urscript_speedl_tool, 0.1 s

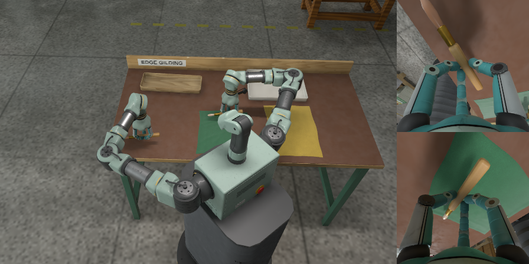R 170 1288 1219, 0 100 1, -1 1 -100, 12, tips 0 -22 147, 7 8 144, -7 8 143. L -263 1282 1047, 0 100 0, -11 0 99, 14, tips 0 21 147, 10 -9 144, -8 -9 144. Base. Camera 1360, 0 77 64, 100 -1 0

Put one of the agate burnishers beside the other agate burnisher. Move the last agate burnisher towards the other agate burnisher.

speedl(in_tool([-0.005, 0.124, 0.062, -0.01, 0.00, 0.15]), a=5) # right
rq_move(255) # right
set_thumb([0.000, 0.000, 0.000]) # right
set_index([0.000, 0.000, 0.000]) # right
set_middle([0.000, 0.000, 0.000]) # right
speedl(in_tool([0.000, 0.000, 0.000, 0.00, 0.00, 0.00]), a=5) # left
rq_move(255) # left
set_thumb([0.000, 0.000, 0.000]) # left
set_index([0.000, 0.000, 0.000]) # left
set_middle([-0.015, 0.001, 0.006]) # left
set_base([0.000, 0.000, 0.00])
